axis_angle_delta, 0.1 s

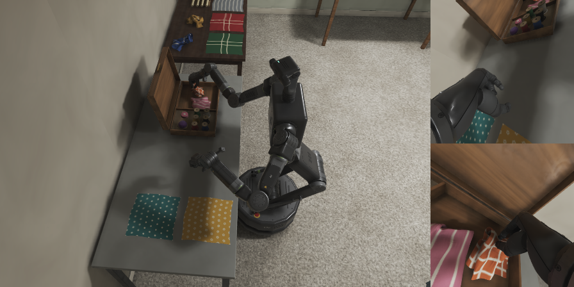R 593 -503 871, 16 -2 -99, 98 -10 16, 0, tips 15 34 124, 17 50 125, 6 45 63, -11 43 56, -22 42 51. L 458 252 952, 0 0 -100, -71 71 0, 22, tips 15 -21 125, 15 -72 126, 7 -44 74, -10 -40 66, -21 -39 59. Base. Camera 288 1175 2336, 6 -62 -78, -100 -7 -2

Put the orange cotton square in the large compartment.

right position: -0.5 -0.2 1.1; rotation: -0.03 -1.00 0.00 3.4; thumb: 0.4 3.0 -1.3; index: 0.6 -2.9 -1.6; middle: 0.0 0.0 0.1; ring: 0.0 0.0 0.0; little: 0.1 -0.1 0.1
left position: 0.0 0.0 0.0; rotation: 0.33 -0.94 0.05 0.1; gripper: 2.2; thumb: 0.0 0.0 0.0; index: 0.0 0.0 0.0; middle: 0.0 0.0 0.0; ring: 0.0 0.0 0.0; little: 0.0 0.0 0.0
base: 0.0 0.0 0.0
